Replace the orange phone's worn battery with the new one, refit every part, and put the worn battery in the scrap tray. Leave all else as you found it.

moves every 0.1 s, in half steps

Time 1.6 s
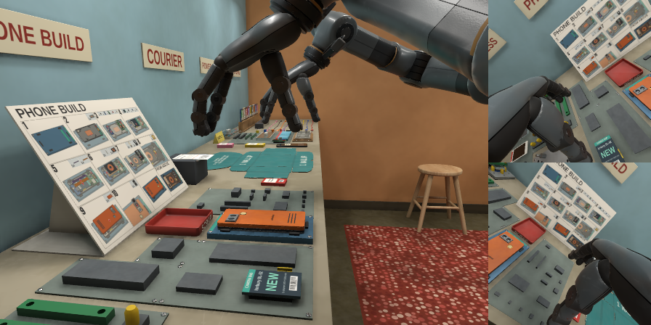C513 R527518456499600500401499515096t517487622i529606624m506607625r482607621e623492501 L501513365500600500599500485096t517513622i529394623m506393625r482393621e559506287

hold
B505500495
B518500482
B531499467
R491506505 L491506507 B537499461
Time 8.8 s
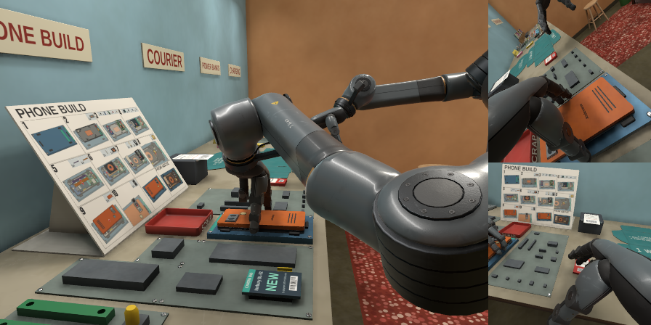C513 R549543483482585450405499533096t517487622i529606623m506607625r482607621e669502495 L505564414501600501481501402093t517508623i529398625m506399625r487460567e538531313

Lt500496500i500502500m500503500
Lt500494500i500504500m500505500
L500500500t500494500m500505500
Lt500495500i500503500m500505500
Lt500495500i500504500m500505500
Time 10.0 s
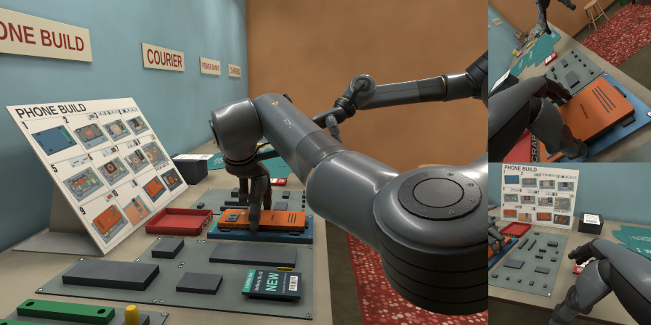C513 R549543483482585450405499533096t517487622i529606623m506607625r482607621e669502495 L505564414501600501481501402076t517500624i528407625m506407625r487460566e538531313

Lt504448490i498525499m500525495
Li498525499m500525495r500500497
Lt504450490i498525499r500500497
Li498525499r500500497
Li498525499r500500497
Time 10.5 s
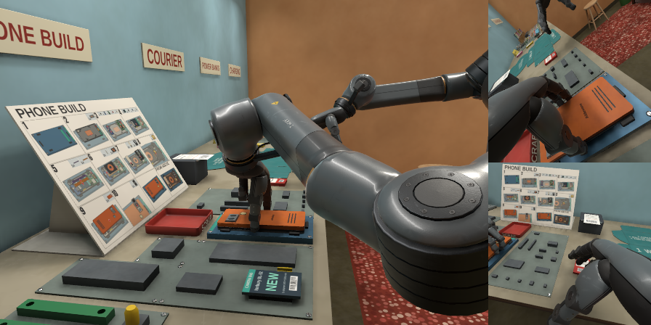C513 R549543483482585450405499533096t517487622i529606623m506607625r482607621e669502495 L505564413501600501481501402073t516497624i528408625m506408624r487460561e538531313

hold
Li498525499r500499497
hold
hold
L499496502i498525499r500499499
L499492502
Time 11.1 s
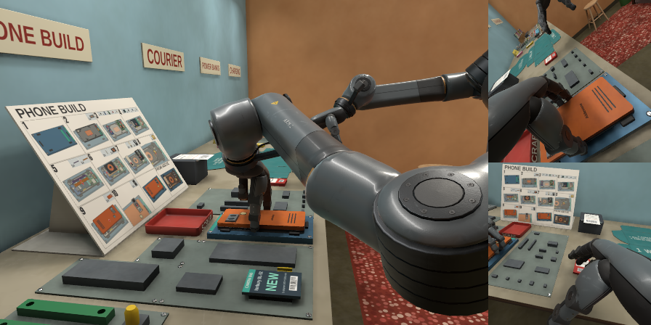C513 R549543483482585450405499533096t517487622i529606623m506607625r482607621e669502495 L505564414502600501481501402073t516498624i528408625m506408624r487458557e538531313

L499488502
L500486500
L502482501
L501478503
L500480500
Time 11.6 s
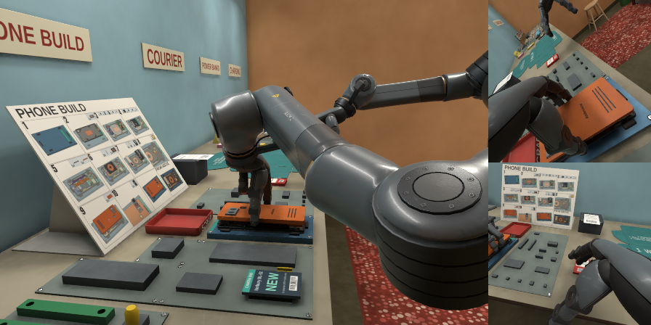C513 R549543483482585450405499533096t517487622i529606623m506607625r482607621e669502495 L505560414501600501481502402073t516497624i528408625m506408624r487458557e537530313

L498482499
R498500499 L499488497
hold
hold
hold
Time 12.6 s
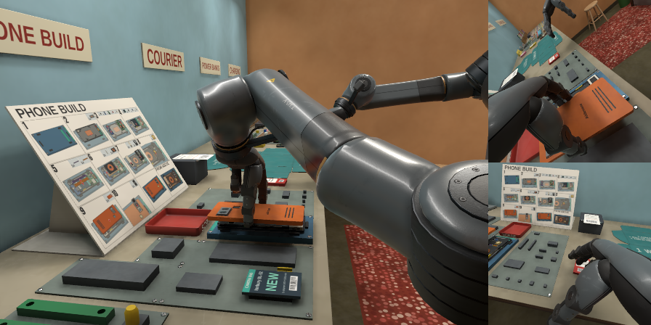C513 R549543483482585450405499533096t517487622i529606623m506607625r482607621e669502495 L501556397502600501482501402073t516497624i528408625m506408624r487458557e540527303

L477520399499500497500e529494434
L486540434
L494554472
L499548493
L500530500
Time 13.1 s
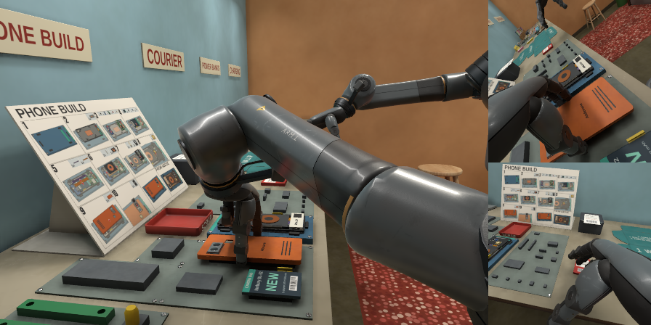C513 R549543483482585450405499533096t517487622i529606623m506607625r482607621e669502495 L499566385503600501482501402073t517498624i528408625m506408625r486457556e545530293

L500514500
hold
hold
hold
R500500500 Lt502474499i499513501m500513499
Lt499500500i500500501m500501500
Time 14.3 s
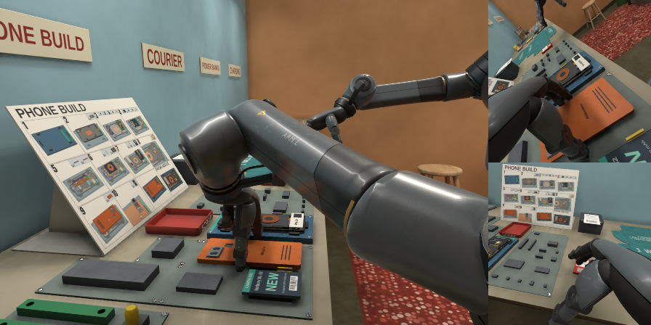C513 R549543483482585450405499533096t517487622i529606623m506607625r482607621e669502495 L499567385503600501482501402084t516503624i528402625m506403625r486457557e546530293

Lt501508498m500494500r500502507
Lt501505498r500501506
Lr500500504
Lt500499501
L501496503r500500501
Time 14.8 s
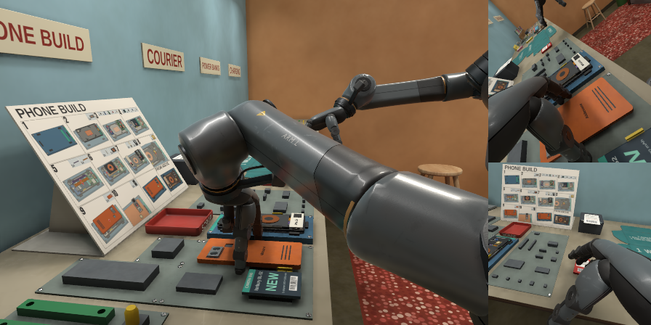C513 R549543483482585450405499533096t517487622i529606623m506607625r482607621e669502495 L499567385503600501482501402095t517511622i529399625m506400625r487460566e546530293

L501488503t500497501m500497499r500500501
L500482500m500496499
L500480500
L500486500m500501500
hold
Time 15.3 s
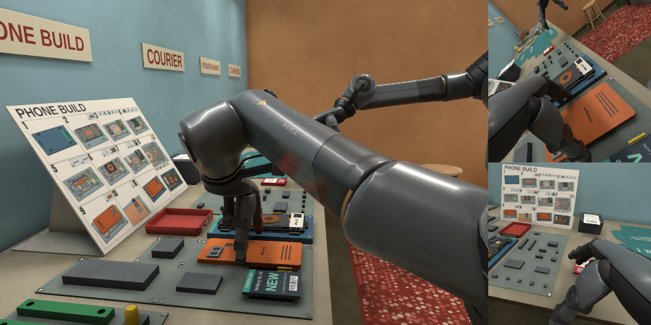C513 R549543483482585450405499533096t517487622i529606623m506607625r482607621e669502495 L499564385503600501482501402094t517508623i529399625m506396624r487460567e545529293

hold
hold
L499498497
hold
Lt499501500i500499500m500507500
Lt499502499i500498499m500531494
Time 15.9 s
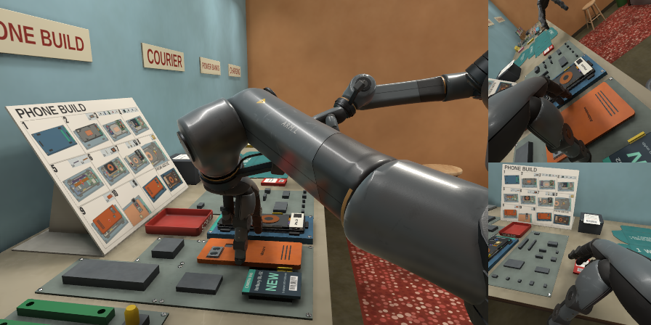C513 R549543483482585450405499533096t517487622i529606623m506607625r482607621e669502495 L499563385503600501482501402092t517509623i529398625m506402624r487460567e545529293

Lt500503499i501497499m500551473
Lt500504499i500497499m500547456
L502500501
Lm500508481
Lm500502493
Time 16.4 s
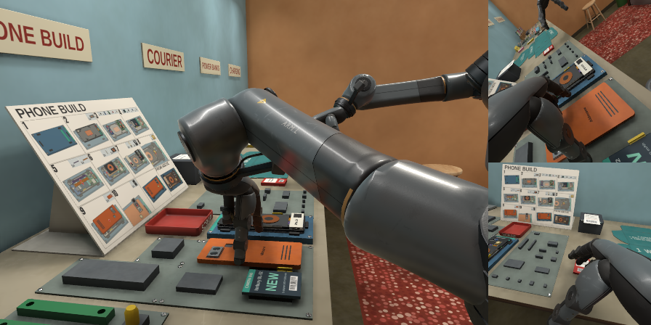C513 R549543483482585450405499533096t517487622i529606623m506607625r482607621e669502495 L499563385503600501482501402071t517513622i529395624m506456580r487460567e545529293

Lm500500495
L500500500500498500500t500497501i500503501m500500496
L501494503500494500500t500492502i499508501
L503486508500488500500t500489502i499512501
L505486513500478500500t500490501i499512499
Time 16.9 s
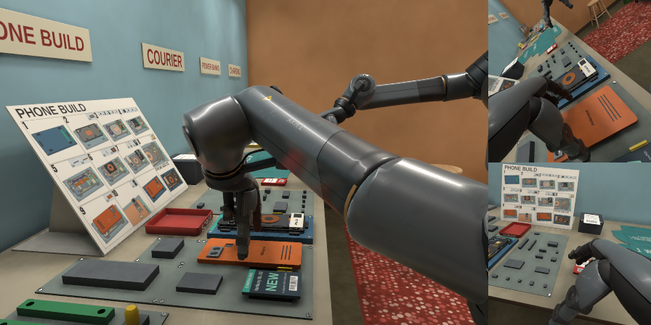C513 R549543483482585450405499533096t517487622i529606623m506607625r482607621e669502495 L499561386503600501489501401056t517504624i528406625m506456575r487460567e545528293

L506490516500470500500t500490498i499511494
L508496518498464499500t500490493i499512487
L509498519500462500500t500489488i499510486
L509498519500464500500t500490486i500503493
L508498518500464500500t500497493i500502496
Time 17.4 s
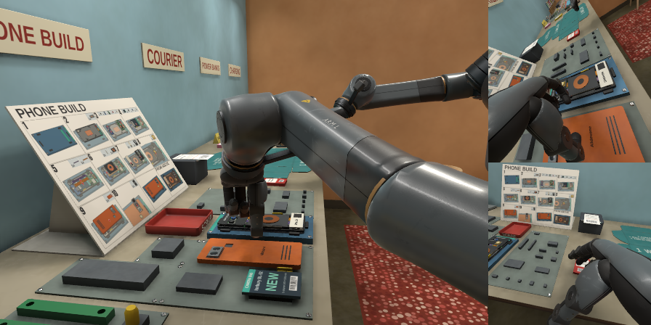C513 R549543483482585450405499533096t517487622i529606623m506607625r482607621e669502495 L501560391503600501521500402031t517487611i527421611m506456575r487460567e547529291

L507498520499464502500t500497495
L509498521499464502500t500496501i499505497m500500499r500500499
L509498521500464500500t500498498i500500499m500500499r500500501
L509500519500462500500m500499500r500500501
L509500519500462500500m500500501
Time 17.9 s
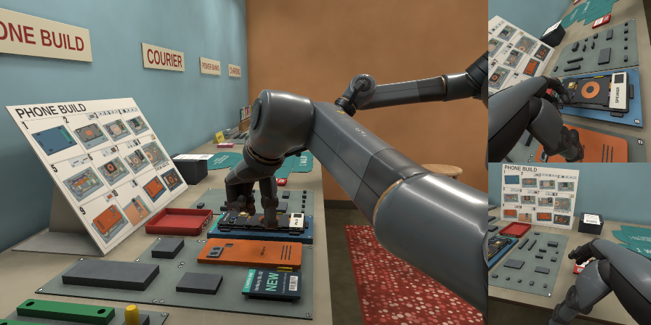C513 R549543483482585450405499533096t517487622i529606623m506607625r482607621e669502495 L503560396502600501553500415028t517484608i527423609m506456575r487460567e547532293

L509500519500464500500
L509498521500464500500r500500499
L509500521497464501500e488508528
L507500520497462501500
L508500518500462500500
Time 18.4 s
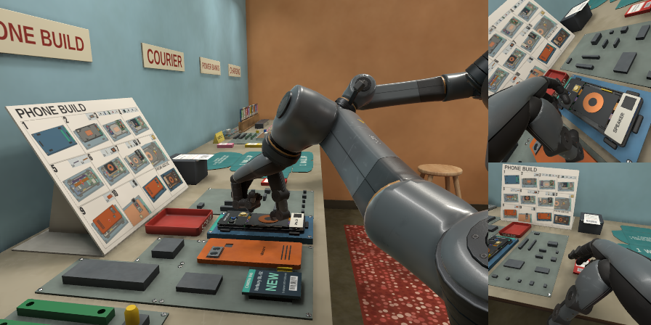C513 R549543483482585450405499533096t517487622i529606623m506607625r482607621e669502495 L505560401501600500579499439029t517485608i527422609m506456575r487460566e545535300

L509500519500464500500
L509500519499464502500
L507502520500464500500
L507502520498464499500
L507502520498464499500
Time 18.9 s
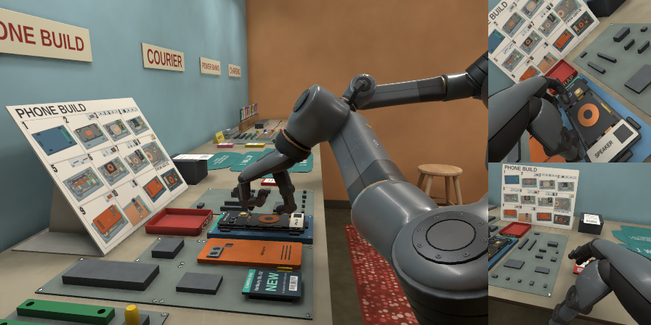C513 R549543483482585450405499533096t517487622i529606623m506607625r482607621e669502495 L508560407501600500595499469029t517485608i527422609m506456575r487460566e542539311

L509504519497464501500
L508506518497466501500
L508506518500468500500
L505508513500476500500
L505512509500484500500e499500519
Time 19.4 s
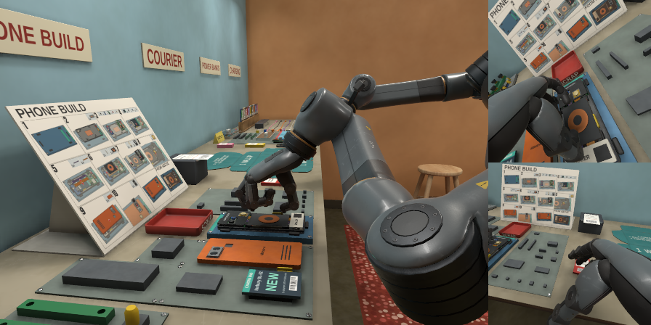C513 R549543483482585450405499533096t517487622i529606623m506607625r482607621e669502495 L509562411501600500600499496029t517485608i527422609m506456575r487460566e542541323

L503508503500492500500
hold
L500500500
hold
L500502500
L500508500
L500514500
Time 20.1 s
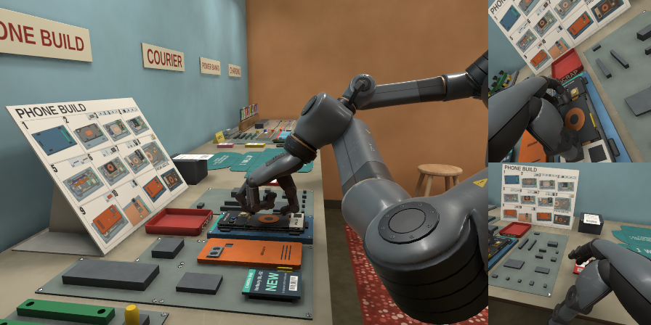C513 R549543483482585450405499533096t517487622i529606623m506607625r482607621e669502495 L510564412501600500600499498029t517485608i527422609m506456575r487460566e542541324

L500516500
L500514500
hold
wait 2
Lt500495500i499505501
hold
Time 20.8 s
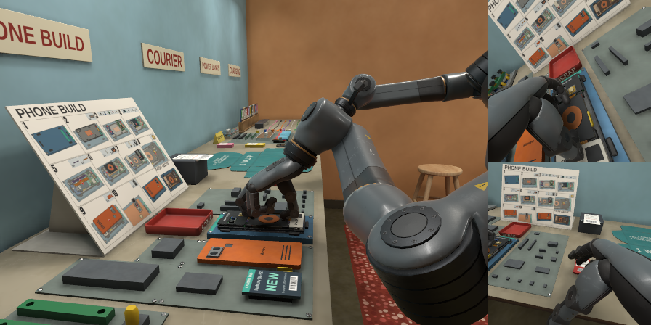C513 R549543483482585450405499533096t517487622i529606623m506607625r482607621e669502495 L510566412501600500600499498027t517484608i527423609m506456575r487460566e542542323

hold
L500502500t500497500i499505500
Lt500502500i500501500
Lt501497499i500505498m500500498r500500499
Lt501490497i499510496m500500497r500500497
Lt501486496i499513495m500500497
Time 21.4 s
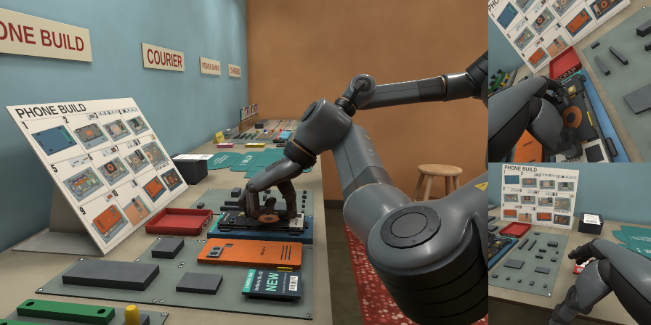C513 R549543483482585450405499533096t517487622i529606623m506607625r482607621e669502495 L509566412501600500600499498021t517481608i526429608m506456574r487460565e542542323

L500500500m500500497r500500497
Lt501485496i499514495m500500497r500500497
Lm500500497r500500497
Li499514494m500500497r500500497
hold
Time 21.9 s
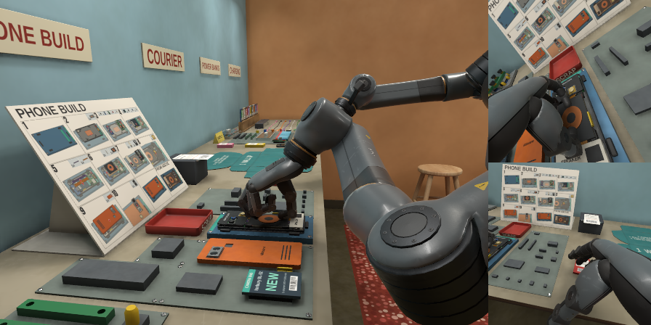C513 R549543483482585450405499533096t517487622i529606623m506607625r482607621e669502495 L510566412501600500600499499021t517480608i526429609m506456569r487460560e542542323

Lm500500497r500499497
hold
Lm500500497
L500500500m500500497r500499499
L500496500
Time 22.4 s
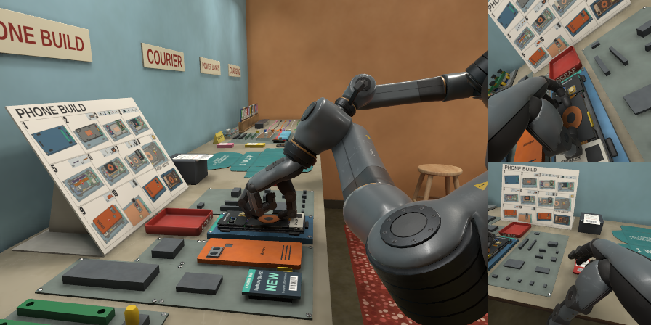C513 R549543483482585450405499533096t517487622i529606623m506607625r482607621e669502495 L510566412501600500600499499021t517480608i526429609m506456564r487458557e542542324

L500488500
L500480500
L501484498
L500492500
hold
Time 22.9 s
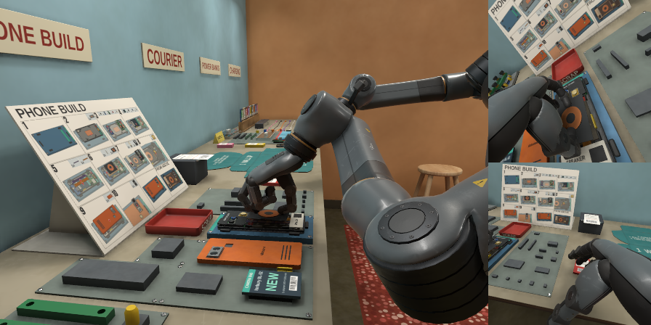C513 R549543483482585450405499533096t517487622i529606623m506607625r482607621e669502495 L509563412501600500600499498020t515480608i526429609m506456564r487458557e542541324

L500500500
hold
Lt505486495m500499500r500499499
L499498497
L493492486t504488496i499512495
L484486472t503489497i499511496
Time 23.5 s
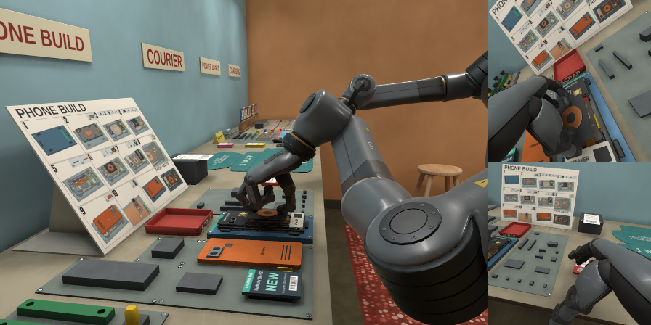C513 R549543483482585450405499533096t517487622i529606623m506607625r482607621e669502495 L508562410501600500600499498021t517480608i526429609m506455564r486457556e541541323

L471486451500498500500t502490497i499510496
L459490431500496500500
L452494417503496499500t502491497i499509496e510490428
L449496414
L447498413502498501500i499509497
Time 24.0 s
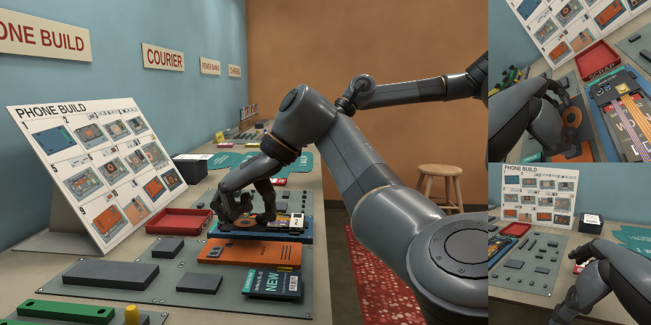C513 R549543483482585450405499533096t517487622i529606623m506607625r482607621e669502495 L497560390502600501600498501021t517480608i526429609m506455564r486457556e544539307

L449500414500496500500
L449500414500496500500
L449502414502496501500e523480438
L451508415e526482442
L454514423503498499500
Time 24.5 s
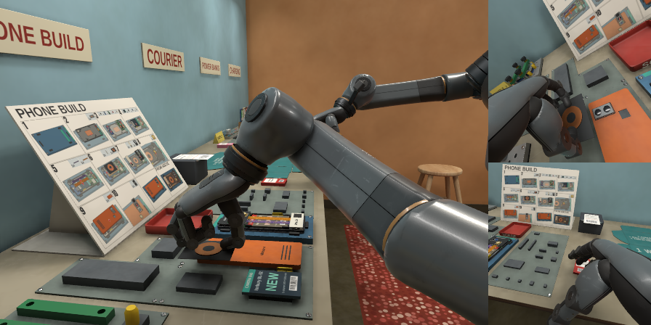C513 R549543483482585450405499533096t517487622i529606623m506607625r482607621e669502495 L483561367501600503600498504021t517480608i526429610m506455564r486457556e550535291

L469526448
L485536474500498500500
L495532491
L500522500
L502510501
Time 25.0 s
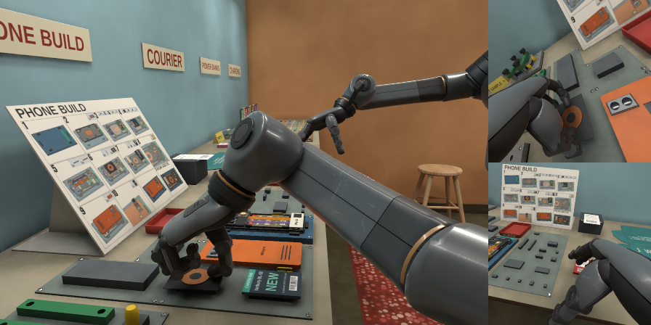C513 R549543483482585450405499533096t517487622i529606623m506607625r482607621e669502495 L480568362502600503600498505021t517480608i526429610m506455564r486457556e554537287

Lt502492497
hold
L500500500i499509496
Lt502494498i500507497
Lt501498499i500502499
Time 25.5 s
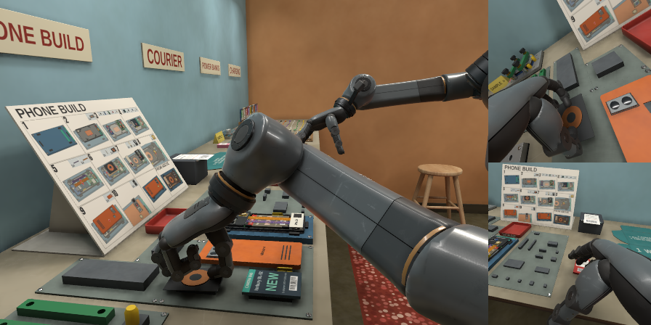C513 R549543483482585450405499533096t517487622i529606623m506607625r482607621e669502495 L480569362502600503600498505021t517480608i526429610m506455564r486457556e554537287

Lt500501500i500499500
Lt499502500
Lt499503500i500498500
Lt500502500i500496500m500501504r500501503
Li500497500m500500506r500501505
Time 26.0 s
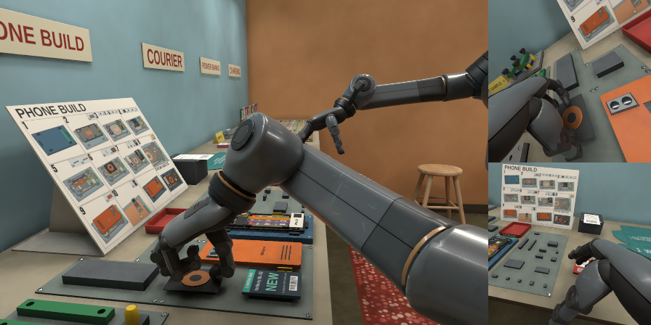C513 R549543483482585450405499533096t517487622i529606623m506607625r482607621e669502495 L480569362502600503600498505025t517482608i526426610m506456566r487458558e554537287

Lm500500506r500501505
Lm500500506r500501505
L500496500i500500499m500500505r500501505
L500490500r500501504
L500482500m500500502r500501503
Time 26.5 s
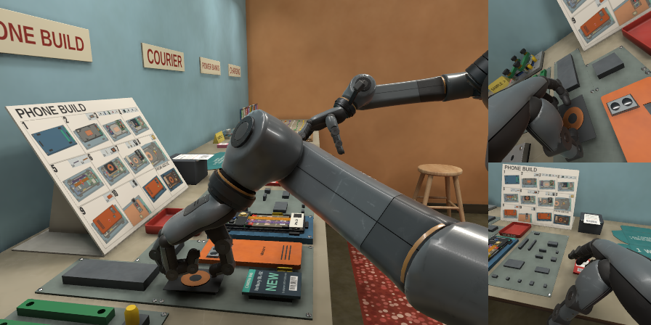C513 R549543483482585450405499533096t517487622i529606623m506607625r482607621e669502495 L480567362502600503600498505025t517483608i527425609m506456574r487459565e554537287

L500478500
L500484500
hold
hold
hold
L511490511t500495500i499505500
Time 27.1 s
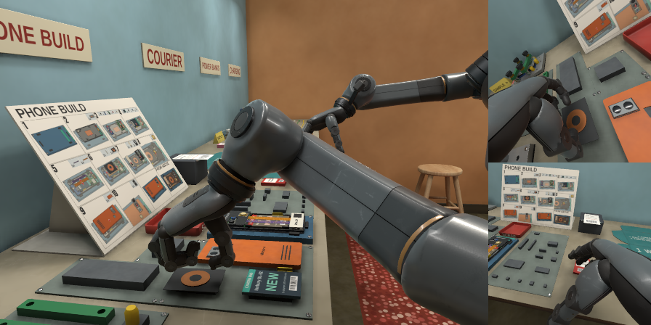C513 R549543483482585450405499533096t517487622i529606623m506607625r482607621e669502495 L480565362502600503600498505025t517483608i527425609m506456574r487460566e553536287

L526482526
L545482547501502503500i499505500
L559490566501504503500t500498500
L568496576t500501500e483514536
L572496577499502502500t501498499i500504499m500500498r500500498
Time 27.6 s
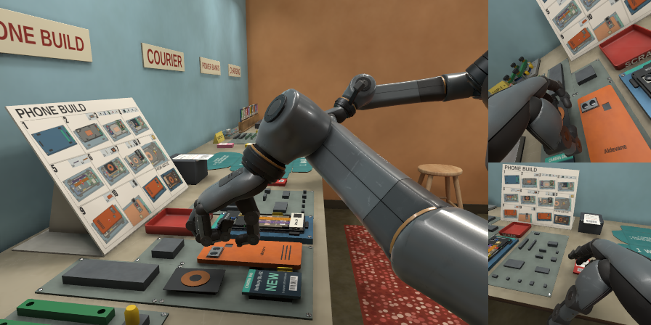C513 R549543483482585450405499533096t517487622i529606623m506607625r482607621e669502495 L492561376500600504600499503018t517478608i526431609m506456574r487460566e550538293

L574498578501504503500t500500499i500500501m500500501r500500501
L572500577t500498499i500502499m500501500r500499500
L571502579502502501500t499500500i500498500m500500501r500500501
L571502579501504503500t500500501e483514567
L571504575i500498501e485510567
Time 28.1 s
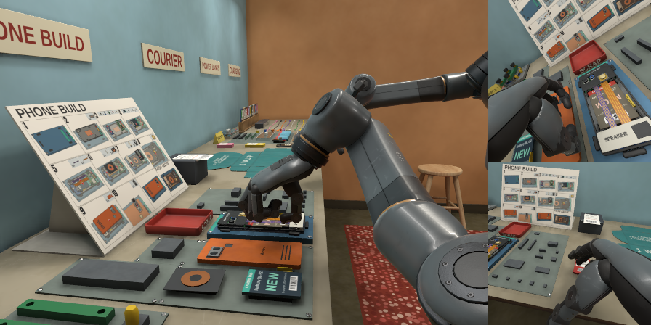C513 R549543483482585450405499533096t517487622i529606623m506607625r482607621e669502495 L512561397498600505600502500016t517476607i526431608m506456575r487460567e546543309

L565506568
L548510552500502500500
L531514535
L515512515
hold
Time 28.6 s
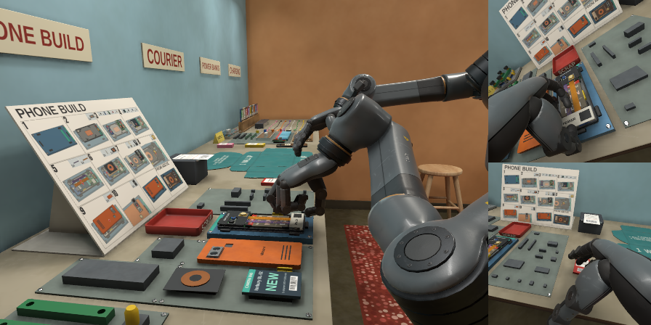C513 R549543483482585450405499533096t517487622i529606623m506607625r482607621e669502495 L523564409497600504600503499017t517477608i526431609m506456575r487460567e545546321

hold
hold
L498506499
L497512501502500501500
L497514501
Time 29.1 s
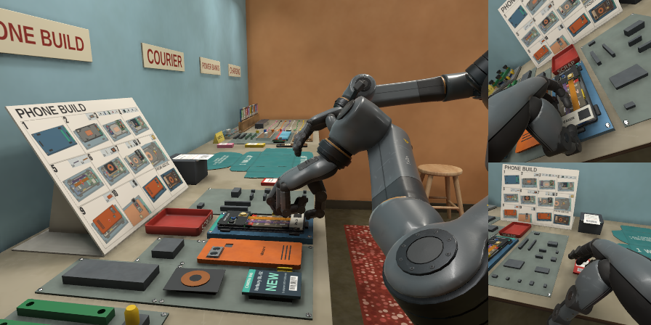C513 R549543483482585450405499533096t517487622i529606623m506607625r482607621e669502495 L523565409497600505600503499017t517477608i526431609m506456575r487460567e546546320

L500512500
hold
hold
hold
Lt500494500i500506500
Lt500488500i499511500
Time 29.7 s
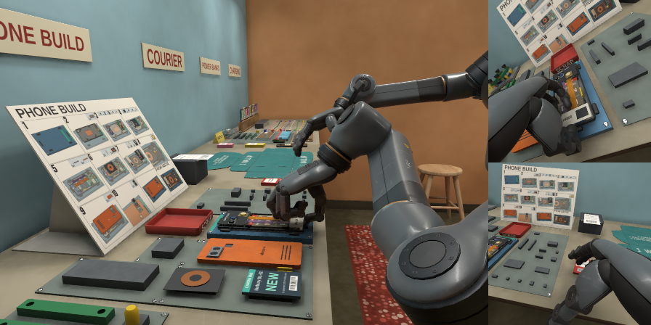C513 R549543483482585450405499533096t517487622i529606623m506607625r482607621e669502495 L523567409497600505600503499015t517476608i526432609m506456575r487460567e546547320

Li499512500
Lt500501499i500501499
L498504499t501500497i500501497m500500499r500500499
Lt501498497i500504496m500500498r500500498
Lt501496499i500504499
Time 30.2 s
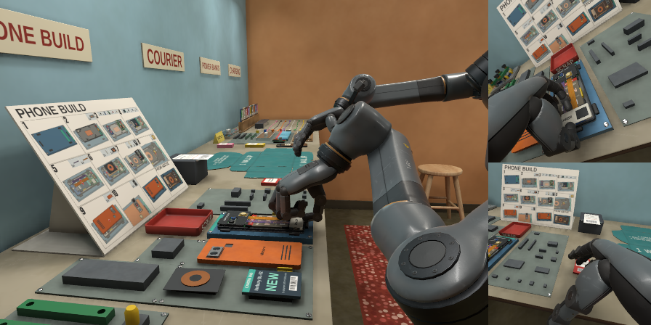C513 R549543483482585450405499533096t517487622i529606623m506607625r482607621e669502495 L523567409497600505600503499009t517473607i525438608m506456574r487460566e546547320

Lm500500498
Lr500500499
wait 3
L500500500
L500496500
L500492500
